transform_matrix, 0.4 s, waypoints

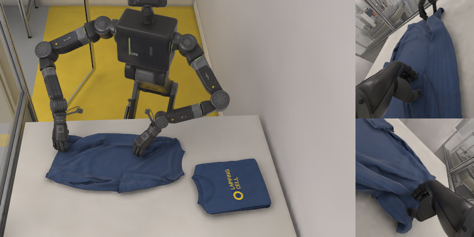R 506 -275 819, 2 0 -100, 93 37 2, 30, tips 15 24 124, 21 69 125, 4 70 125, -12 70 122, -28 72 109. L 420 104 822, 2 -1 -100, -76 65 -2, 30, tips 15 -24 124, 21 -69 126, 4 -69 125, -12 -70 121, -27 -71 109. Base. Camera 1545 453 2465, -64 -10 -76, -24 97 8
right matrix: -0.375 0.927 0.021 0.506 0.927 0.375 0.005 -0.275 -0.003 0.022 -1.000 0.819; gripper: 0.030; thumb: 0.015 0.024 0.124; index: 0.021 0.069 0.125; middle: 0.004 0.070 0.125; ring: -0.012 0.070 0.122; little: -0.028 0.072 0.109
left matrix: -0.655 -0.755 0.018 0.420 -0.756 0.655 -0.013 0.104 -0.001 -0.022 -1.000 0.822; gripper: 0.030; thumb: 0.015 -0.024 0.124; index: 0.021 -0.069 0.126; middle: 0.004 -0.069 0.125; ring: -0.012 -0.070 0.121; little: -0.027 -0.071 0.109
base: 0.000 0.000 0.000

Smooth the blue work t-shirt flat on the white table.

right matrix: -0.374 0.925 0.071 0.505 0.927 0.373 0.022 -0.275 -0.007 0.074 -0.997 0.816; thumb: 0.015 0.025 0.124; index: 0.021 0.070 0.125; little: -0.028 0.071 0.109
left matrix: -0.655 -0.756 0.017 0.420 -0.756 0.655 -0.013 0.104 -0.001 -0.022 -1.000 0.817; thumb: 0.015 -0.025 0.124; middle: 0.004 -0.070 0.125
